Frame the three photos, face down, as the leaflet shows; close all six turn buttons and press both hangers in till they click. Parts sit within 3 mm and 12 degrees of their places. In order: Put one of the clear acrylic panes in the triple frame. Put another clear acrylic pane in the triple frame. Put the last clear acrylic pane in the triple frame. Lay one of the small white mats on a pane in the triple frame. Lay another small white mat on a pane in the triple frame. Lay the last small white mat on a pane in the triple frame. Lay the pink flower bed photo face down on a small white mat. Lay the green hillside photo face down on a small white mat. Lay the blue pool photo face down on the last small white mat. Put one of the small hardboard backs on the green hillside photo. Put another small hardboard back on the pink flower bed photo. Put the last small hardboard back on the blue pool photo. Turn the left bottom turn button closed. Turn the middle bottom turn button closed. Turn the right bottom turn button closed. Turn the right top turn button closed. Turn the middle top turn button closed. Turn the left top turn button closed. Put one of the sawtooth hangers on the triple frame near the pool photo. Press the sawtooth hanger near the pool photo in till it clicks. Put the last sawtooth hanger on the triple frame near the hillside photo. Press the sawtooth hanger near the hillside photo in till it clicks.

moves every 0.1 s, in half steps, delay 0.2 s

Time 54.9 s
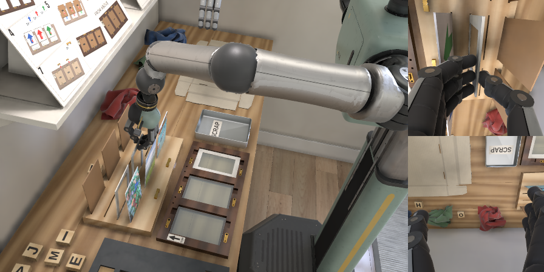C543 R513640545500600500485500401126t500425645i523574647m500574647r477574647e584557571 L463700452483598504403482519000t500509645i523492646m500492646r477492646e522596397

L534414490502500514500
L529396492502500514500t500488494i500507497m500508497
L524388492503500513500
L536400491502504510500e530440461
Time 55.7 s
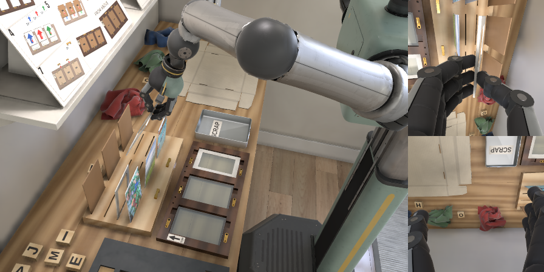C543 R513640545500600500485500401126t500425645i523574647m500574647r477574647e584557571 L478664448466594509409465522000t500508644i523492646m500493646r477493646e533574374

L606534465500520500500e521510443
L592558472499518497500e508526457
L579576476499516497500e497540470
L570584479500514500500e492548476
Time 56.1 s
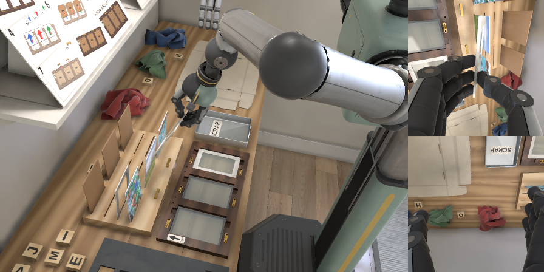C543 R514640544500600500485500401126t500425645i523574647m500574647r477574647e584557571 L501668441467593514414464536000t500508644i523492646m500493646r477493646e538576362

L570586479500514500500e489552481
L568582480500512500500e489552486
L563578480500512500500e491552487
L547556485500510500500
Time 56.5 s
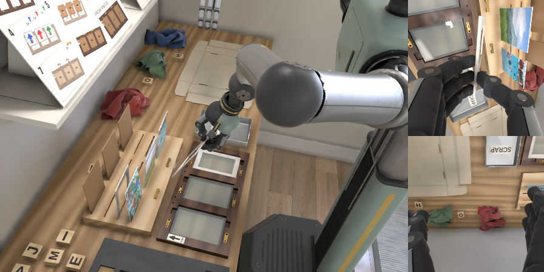C543 R513640545500600500485500401126t500425645i523574647m500574647r477574647e584557571 L516687436469594517418465545000t500508644i523492646m500493646r477493646e536587358

L531534491
L516516495500502500500
hold
hold
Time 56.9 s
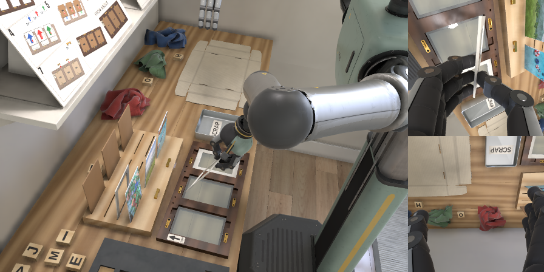C543 R513640544500600500485500401126t500425645i523574647m500574647r477574647e584557571 L525698433470594519421465550000t500508644i523492646m500493646r477493646e535593356

L502498501
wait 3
L500500500
hold
L502498501
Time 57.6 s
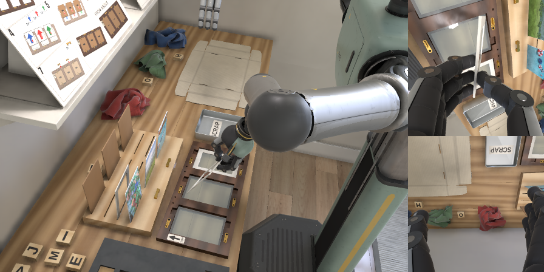C543 R513640545500600500485500401126t500425645i523574647m500574647r477574647e584557571 L525698433470594519421465550000t500508644i523492646m500493646r477493646e535593356

hold
hold
L502508501
L500520500502502501500e499532493
L500528500503502504500t500489495i500508497e502548483
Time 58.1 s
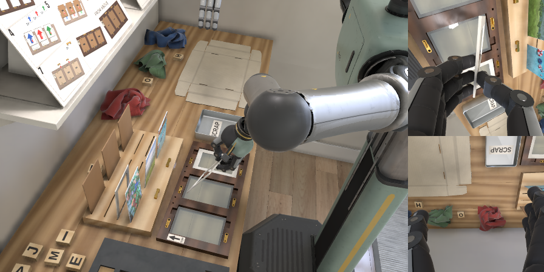C543 R513640545500600500485500401126t500425645i523574647m500574647r477574647e584557571 L525699434470594519421465550000t500508644i523492646m500493646r477493646e534594357

L497528501e498546490
L498524504501496503500e494526504
L497516510502488501500
L496508518501476503500
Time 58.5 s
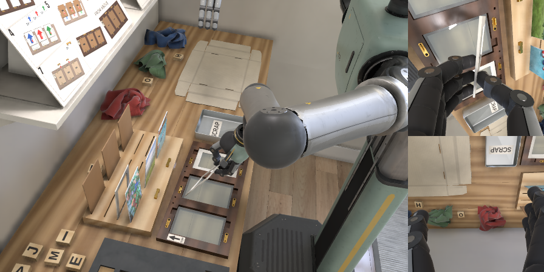C543 R513640544500600500485500401126t500425645i523574647m500574647r477574647e584556571 L524705434469593520421463549000t500508644i523493646m500493646r477493646e534602355

L495504524501468503500
L496502527502466505500
L496502522502470505500
L497504514501480503500
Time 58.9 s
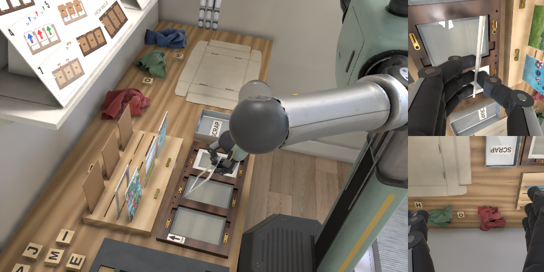C543 R513640545500600500485500401126t500425645i523574647m500574647r477574647e584557571 L522706438463592514414461531000t500508644i523493646m500493646r477493646e527603368

L502504505499488502500
hold
L502500501
hold
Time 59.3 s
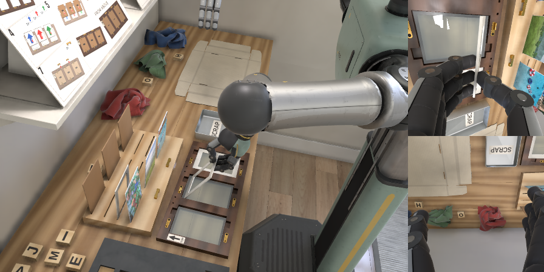C543 R513640545500600500485500401126t500425645i523574647m500574647r477574647e584557571 L522707440460591510411459522000t500508644i523493646m500493646r477493646e525603375

hold
L503504499t500492497i500505498m500506498r500506498
L507512499501498498500t500497499i500502499m500502499r500502499
L517526497t500501500i500499500m500499500r500499500
L524540496499500497500
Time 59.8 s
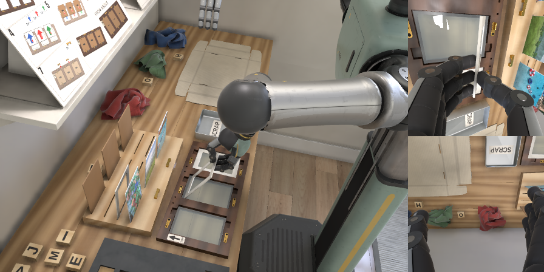C543 R513640545500600500485500401126t500425645i523574647m500574647r477574647e584557571 L522707440460591510411459522000t500508644i523493646m500493646r477493646e524603376

L530552493498500495500t500501500i500499500m500499500r500499500e495536511
L532556493499500493500t500501500r500499500
L529560492499500493500t500503500i500497500m500497500r500497500
L526558493498500495500t500507500i500493500m500493500r500493500
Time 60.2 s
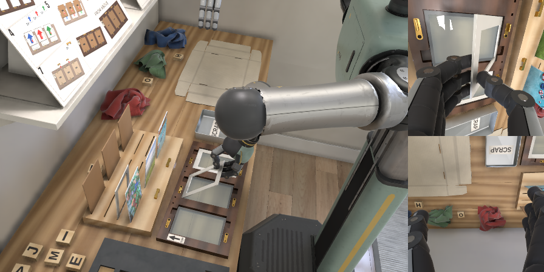C543 R513640545500600500485500401126t500425645i523574647m500574647r477574647e584557571 L527717439463593509410462522001t500510644i523491646m500491647r477491646e524611378

L523550494499500497500t500511500i500490500m500490500r500490500
L521536494499500497500t500511500i500490500m500490500r500490500e506540492
L522520495501500498500e510536485
L525508494e507526486
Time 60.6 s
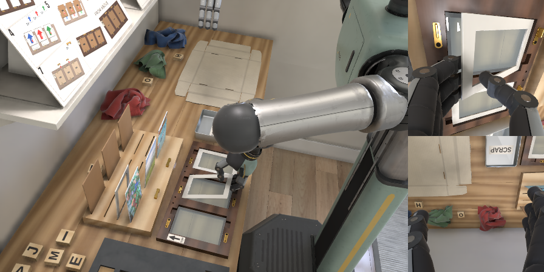C543 R513640545500600500485500401126t500425645i523574647m500574647r477574647e584556571 L532729438467594508409466522015t500517644i523484646m500484646r477484646e524621378

L521502494i500498500m500498500r500498500e505516494
L515498496t500502501
hold
L504498500
